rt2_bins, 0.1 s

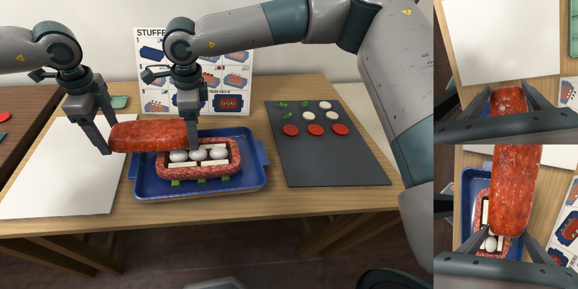R 554 -9 109, 0 -1 -100, 100 -7 0, 94. L 570 229 110, 0 1 -100, 100 -8 0, 89. Base. Head -9 49. Camera 133 -12 545, 64 -10 -76, -15 -99 0

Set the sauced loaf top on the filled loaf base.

0 128 128 128 128 128 128 72 128 128 128 128 128 128 82 121 108 129 128 128
